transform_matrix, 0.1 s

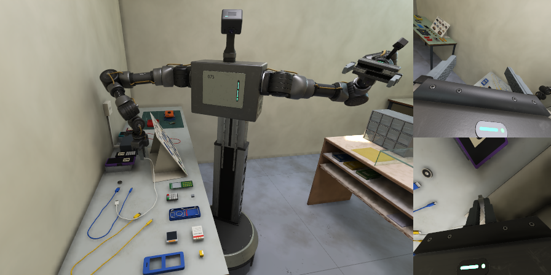R 307 -395 99, -6 2 -100, -98 -21 5, 11. L 350 519 612, 91 -41 -11, -38 -90 20, 110. Base. Camera 1130 327 696, -84 -34 -41, -39 92 2
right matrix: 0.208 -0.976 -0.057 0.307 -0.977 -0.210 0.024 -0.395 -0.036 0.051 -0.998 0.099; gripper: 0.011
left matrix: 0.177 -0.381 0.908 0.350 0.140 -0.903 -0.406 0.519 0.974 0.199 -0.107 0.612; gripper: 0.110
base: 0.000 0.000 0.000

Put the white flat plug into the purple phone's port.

right matrix: 0.359 -0.933 -0.024 0.285 -0.933 -0.359 -0.014 -0.422 0.005 0.027 -1.000 0.086; gripper: 0.000
